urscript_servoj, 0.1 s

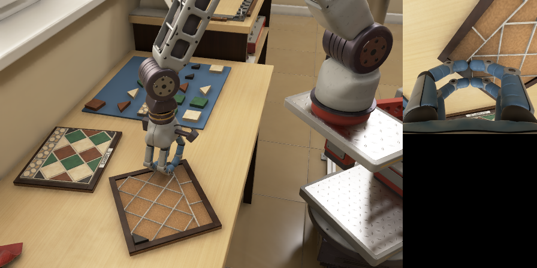R joints 7 39 112 0 30 -44, 821 -59 25, -1 0 -100, 79 61 -1, 2, tips 19 -10 131, 18 8 131, -18 8 131, -18 -8 131. Torso joints 317. Base. Camera 1085 645 670, -37 -72 -59, -89 46 0
servoj([0.1138, 0.6741, 1.9521, -0.0029, 0.5218, -0.7642])
rq_move(250)
set_thumb([0.019, -0.010, 0.131])
set_index([0.018, 0.008, 0.131])
set_middle([-0.018, 0.008, 0.131])
set_ring([-0.018, -0.008, 0.131])
set_torso([0.317])
set_base([0.000, 0.000, 0.0000])

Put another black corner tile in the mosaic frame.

servoj([0.1137, 0.6874, 1.9521, -0.0029, 0.5085, -0.7636])
rq_move(255)
set_thumb([0.019, -0.007, 0.128])
set_index([0.018, 0.002, 0.127])
set_middle([-0.018, 0.002, 0.128])
set_ring([-0.018, -0.003, 0.127])
set_base([0.000, 0.000, -0.0004])
